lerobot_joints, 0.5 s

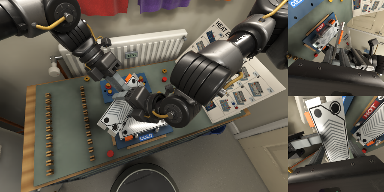R joints 88 13 -102 128 -60 -51 -120, 452 27 222, 50 49 -71, -52 -49 -71, 75. L joints 91 12 -100 70 -69 47 108, 503 21 243, -51 -49 -71, -50 -50 71, 22. Torso joints 816. Base. Camera 267 73 638, 42 -25 -87, -32 -94 12
{"right_j1.pos": 87.5, "right_j2.pos": 12.8, "right_j3.pos": -101.7, "right_j4.pos": 128.5, "right_j5.pos": -60.5, "right_j6.pos": -50.8, "right_j7.pos": -120.0, "right_grip.pos": 68, "left_j1.pos": 90.6, "left_j2.pos": 12.4, "left_j3.pos": -99.8, "left_j4.pos": 70.2, "left_j5.pos": -68.5, "left_j6.pos": 47.4, "left_j7.pos": 108.3, "left_grip.pos": 20, "t1.pos": 816.2, "forward.pos": 0.0, "left.pos": 0.0, "turn_left.pos": 0.0}

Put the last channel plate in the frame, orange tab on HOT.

{"right_j1.pos": 90.8, "right_j2.pos": 7.6, "right_j3.pos": -106.9, "right_j4.pos": 127.0, "right_j5.pos": -68.8, "right_j6.pos": -41.4, "right_j7.pos": -95.6, "right_grip.pos": 60, "left_j1.pos": 97.3, "left_j2.pos": 4.4, "left_j3.pos": -115.4, "left_j4.pos": 58.6, "left_j5.pos": -68.3, "left_j6.pos": 53.3, "left_j7.pos": 90.9, "left_grip.pos": 20, "t1.pos": 817.0, "forward.pos": 0.1, "left.pos": 0.0, "turn_left.pos": 0.0}
